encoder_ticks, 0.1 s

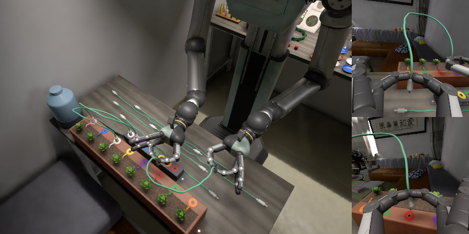R joints 16 0 -42 73 28 -2 101, 709 24 170, 98 21 -4, 21 -98 1, 0, tips 0 -11 129, 23 104 128, 0 5 131, -23 103 128. L joints -11 10 -12 107 7 -15 97, 618 189 176, 98 -10 -17, -10 -99 0, 1, tips 0 11 129, 23 -94 136, 0 -7 132, -23 -93 137. Torso joints 810. Base. Camera 967 321 855, -49 -41 -76, -64 77 0
2225,2046,1575,2874,2363,2026,3193,0,0,-11,129,23,104,128,0,5,131,-23,103,128,1925,2162,1908,3264,2127,1882,3149,1,0,11,129,23,-94,136,0,-7,132,-23,-93,137,810,0,0,2048

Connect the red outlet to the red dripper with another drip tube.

2242,2014,1581,2793,2360,2069,3205,0,0,-2,123,23,104,129,0,-11,120,-23,103,128,1932,2153,1903,3219,2129,1919,3145,0,0,8,127,23,-94,137,0,0,128,-23,-97,133,810,0,0,2048
